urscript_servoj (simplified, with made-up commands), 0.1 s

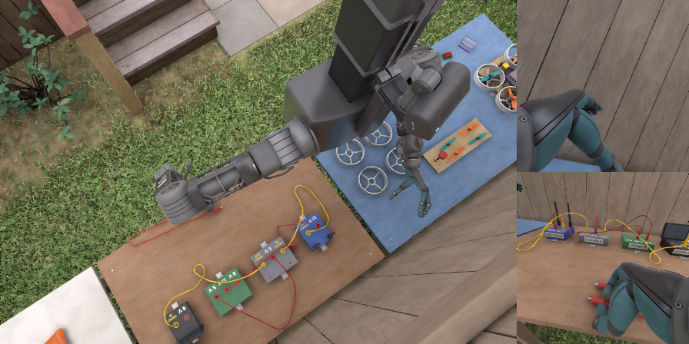R joints -16 89 -108 91 72 75 24, -66 -499 23, 2 45 -89, 100 -9 -2, 10, tips 18 29 106, 17 65 107, 6 44 74, -10 40 66. L joints -42 29 -15 134 -49 -4 119, 351 98 191, 44 -80 -40, -89 -32 -34, 96, tips 15 12 123, 21 -106 124, 4 -106 125, -13 -107 122. Torso joints 440. Base. Camera 333 -471 1530, -25 13 -96, 50 87 -2
right: servoj([-0.2820, 1.5597, -1.8833, 1.5946, 1.2604, 1.3031, 0.4200])
right: rq_move(228)
right: set_thumb([0.018, 0.029, 0.106])
right: set_index([0.017, 0.065, 0.107])
right: set_middle([0.006, 0.044, 0.074])
right: set_ring([-0.010, 0.040, 0.066])
left: servoj([-0.7259, 0.5081, -0.2648, 2.3337, -0.8575, -0.0629, 2.0713])
left: rq_move(0)
left: set_thumb([0.015, 0.012, 0.123])
left: set_index([0.021, -0.106, 0.124])
left: set_middle([0.004, -0.106, 0.125])
left: set_ring([-0.013, -0.107, 0.122])
set_torso([0.440])
set_base([0.000, 0.000, 0.0000])

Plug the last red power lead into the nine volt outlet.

right: servoj([-0.2689, 1.5435, -1.8675, 1.5953, 1.2680, 1.2709, 0.4126])
right: rq_move(227)
right: set_middle([0.006, 0.044, 0.073])
